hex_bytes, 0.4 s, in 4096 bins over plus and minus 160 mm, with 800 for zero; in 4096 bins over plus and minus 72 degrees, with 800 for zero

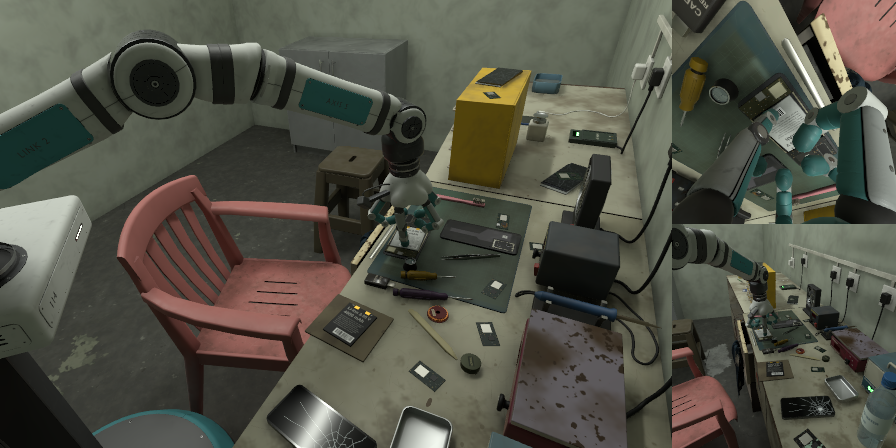R 123 525 709, 9 100 2, 43 -6 90, 36, tips 0 -25 156, 26 -8 108, 16 22 108, -16 22 109, -25 -8 108. Camera 560, -4 57 82, 100 6 0

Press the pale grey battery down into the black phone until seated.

8288077FF800800800D438008A47D4800800800800800800800800800800800800
